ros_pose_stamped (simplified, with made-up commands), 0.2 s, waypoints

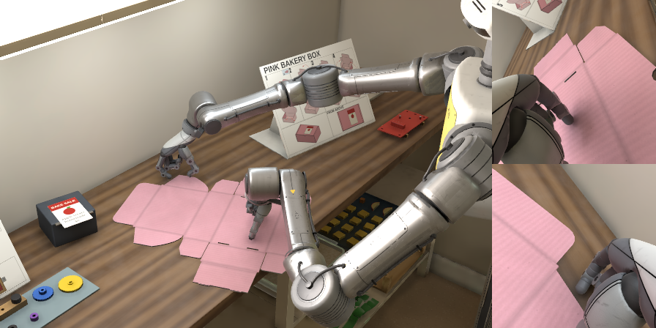R 845 -151 9, -19 8 -98, 97 16 -18, 30, tips 14 19 122, 16 82 123, 6 47 80, -11 44 72. L 562 23 18, 19 1 -98, -11 99 -1, 53, tips 11 -3 134, 16 -98 136, 7 -47 80, -10 -43 71. Base. Camera 232 1408 1063, 22 -83 -52, -96 -26 2
right_pose: {position: {x: 0.8452, y: -0.1510, z: 0.0089}, orientation: {x: -0.647, y: -0.756, z: 0.035, w: 0.099}}
right_gripper: {position: 0.0298}
right_thumb: {thumb_x: 0.0145, thumb_y: 0.0187, thumb_z: 0.1222}
right_index: {index_x: 0.0165, index_y: 0.0823, index_z: 0.1234}
right_middle: {middle_x: 0.0065, middle_y: 0.0472, middle_z: 0.0799}
right_ring: {ring_x: -0.0107, ring_y: 0.0436, ring_z: 0.0718}
left_pose: {position: {x: 0.5616, y: 0.0234, z: 0.0178}, orientation: {x: -0.056, y: 0.994, z: -0.002, w: 0.093}}
left_gripper: {position: 0.0529}
left_thumb: {thumb_x: 0.0108, thumb_y: -0.0033, thumb_z: 0.1341}
left_index: {index_x: 0.0158, index_y: -0.0977, index_z: 0.1359}
left_middle: {middle_x: 0.0067, middle_y: -0.0470, middle_z: 0.0801}
left_ring: {ring_x: -0.0104, ring_y: -0.0430, ring_z: 0.0712}
base: {forward: 0.0000, left: 0.0000, turn_left: 0.000}

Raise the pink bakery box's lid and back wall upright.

right_pose: {position: {x: 0.8409, y: -0.1510, z: 0.0062}, orientation: {x: -0.647, y: -0.756, z: 0.036, w: 0.099}}
right_gripper: {position: 0.0300}
right_thumb: {thumb_x: 0.0147, thumb_y: 0.0186, thumb_z: 0.1223}
right_index: {index_x: 0.0162, index_y: 0.0824, index_z: 0.1239}
right_middle: {middle_x: 0.0065, middle_y: 0.0465, middle_z: 0.0801}
right_ring: {ring_x: -0.0114, ring_y: 0.0431, ring_z: 0.0715}
left_pose: {position: {x: 0.5616, y: 0.0240, z: 0.0057}, orientation: {x: -0.054, y: 0.995, z: 0.003, w: 0.088}}
left_gripper: {position: 0.0515}
left_thumb: {thumb_x: 0.0108, thumb_y: -0.0068, thumb_z: 0.1341}
left_index: {index_x: 0.0173, index_y: -0.0962, index_z: 0.1359}
left_middle: {middle_x: 0.0067, middle_y: -0.0470, middle_z: 0.0804}
left_ring: {ring_x: -0.0104, ring_y: -0.0429, ring_z: 0.0712}
base: {forward: 0.0001, left: -0.0001, turn_left: 0.000}
